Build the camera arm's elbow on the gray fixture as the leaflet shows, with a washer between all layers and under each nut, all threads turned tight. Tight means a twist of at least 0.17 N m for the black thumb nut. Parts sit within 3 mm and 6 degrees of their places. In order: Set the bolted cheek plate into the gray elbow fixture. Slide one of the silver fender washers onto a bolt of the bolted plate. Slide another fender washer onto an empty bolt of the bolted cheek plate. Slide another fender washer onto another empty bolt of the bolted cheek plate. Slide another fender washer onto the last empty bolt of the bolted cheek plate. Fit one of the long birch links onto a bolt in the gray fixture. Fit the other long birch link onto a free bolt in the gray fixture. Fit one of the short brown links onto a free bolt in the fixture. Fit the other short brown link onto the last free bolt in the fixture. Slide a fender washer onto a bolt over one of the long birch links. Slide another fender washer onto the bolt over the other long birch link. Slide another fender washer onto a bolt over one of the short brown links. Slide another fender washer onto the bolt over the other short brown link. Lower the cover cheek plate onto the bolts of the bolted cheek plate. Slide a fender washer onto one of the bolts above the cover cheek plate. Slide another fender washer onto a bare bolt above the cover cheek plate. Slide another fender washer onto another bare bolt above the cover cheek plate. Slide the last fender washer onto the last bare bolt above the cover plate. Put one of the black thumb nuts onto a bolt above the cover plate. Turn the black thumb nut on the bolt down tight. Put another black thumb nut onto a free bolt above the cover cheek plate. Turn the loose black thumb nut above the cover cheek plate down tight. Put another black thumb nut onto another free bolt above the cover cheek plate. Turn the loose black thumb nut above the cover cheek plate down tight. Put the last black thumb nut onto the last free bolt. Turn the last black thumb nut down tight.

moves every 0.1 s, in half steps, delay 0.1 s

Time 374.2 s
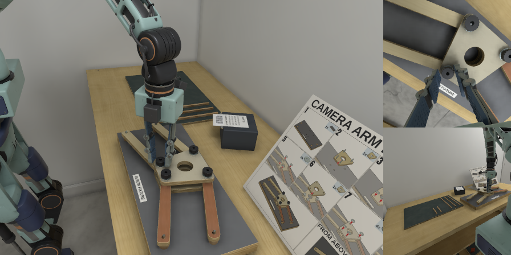C533 R485610386500600500595500470032e426491428

R488424503500494500500
R475412509500488500524
R457418516500478500500
R443428517500470502520
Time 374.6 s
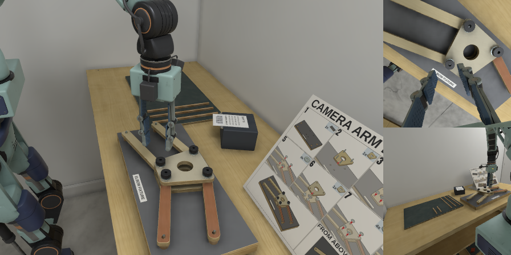C533 R483595387501600500597500475052e419483429

R437436518500466502500
R437440520500466502522
R439444518500468502500
R451454515500474502512
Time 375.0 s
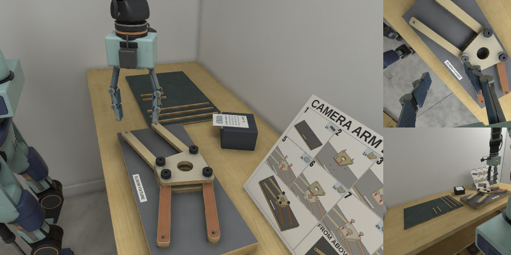C533 R470581391501600500600499498078e403470431

R467470510500482502500
R484486505500490502500
R494494504
hold
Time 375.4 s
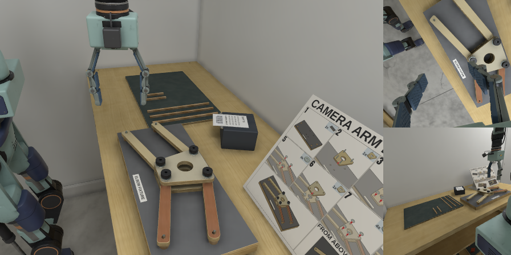C533 R462574393500600500599500513090e393465431

R500500500
hold
hold
hold
